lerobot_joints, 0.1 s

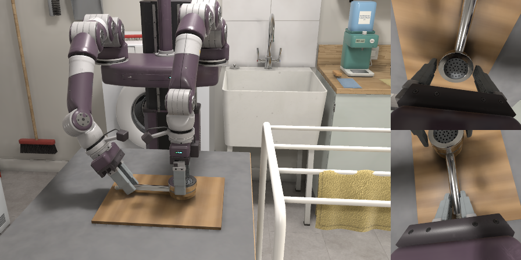R joints -8 78 0 63 52 46 57, 572 7 29, 0 58 -82, 100 1 1, 23. L joints -4 61 16 59 0 43 95, 572 152 52, -1 0 -100, -100 -2 1, 88. Torso joints 832. Base. Camera 1508 302 574, -92 -11 -37, -11 99 -1
{"right_j1.pos": -7.6, "right_j2.pos": 78.4, "right_j3.pos": 0.4, "right_j4.pos": 62.9, "right_j5.pos": 52.0, "right_j6.pos": 46.4, "right_j7.pos": 56.9, "right_grip.pos": 25, "left_j1.pos": -4.1, "left_j2.pos": 61.5, "left_j3.pos": 16.2, "left_j4.pos": 59.3, "left_j5.pos": 0.1, "left_j6.pos": 43.4, "left_j7.pos": 95.2, "left_grip.pos": 93, "t1.pos": 832.4, "forward.pos": 0.0, "left.pos": 0.0, "turn_left.pos": 0.0}

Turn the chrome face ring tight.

{"right_j1.pos": -7.6, "right_j2.pos": 78.5, "right_j3.pos": 0.3, "right_j4.pos": 62.7, "right_j5.pos": 51.6, "right_j6.pos": 46.7, "right_j7.pos": 57.1, "right_grip.pos": 14, "left_j1.pos": -4.3, "left_j2.pos": 61.3, "left_j3.pos": 16.4, "left_j4.pos": 59.5, "left_j5.pos": -0.4, "left_j6.pos": 43.0, "left_j7.pos": 95.8, "left_grip.pos": 93, "t1.pos": 832.4, "forward.pos": 0.0, "left.pos": 0.0, "turn_left.pos": 0.0}
